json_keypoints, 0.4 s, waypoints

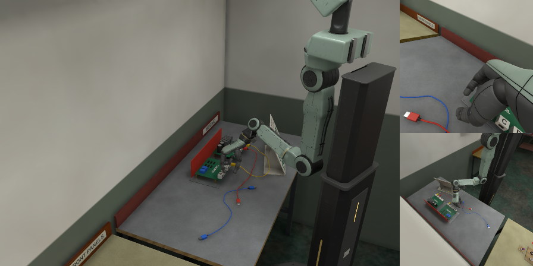R 430 128 113, -23 24 -94, 72 69 0, 17, tips 20 31 149, 20 82 150, 8 52 90, -13 48 79. Base. Camera -716 1316 1221, 67 -57 -48, -66 -75 -1
{"arm": {"points": [458.3, 99.1, 225.7, 417.0, 115.3, 112.7, 443.8, 140.8, 112.6], "thumb": [19.6, 30.8, 148.7], "index": [20.4, 81.6, 149.9], "middle": [7.9, 52.3, 89.6], "ring": [-13.4, 48.4, 79.3]}, "base": [0.0, 0.0, 0.000]}

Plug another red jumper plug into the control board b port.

{"arm": {"points": [452.9, 113.5, 224.9, 409.8, 127.9, 112.3, 434.8, 155.4, 112.4], "thumb": [20.3, 30.4, 148.4], "index": [20.2, 80.8, 149.4], "middle": [7.9, 52.2, 89.6], "ring": [-13.3, 48.4, 79.4]}}
